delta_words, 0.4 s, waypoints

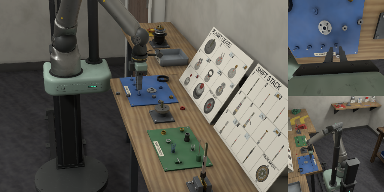R 1 818 1716, 0 100 0, 23 0 -97, 18. Base. Camera 865, 1 45 89, 100 -3 0

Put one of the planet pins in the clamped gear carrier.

R right 2 down 20 B500500500
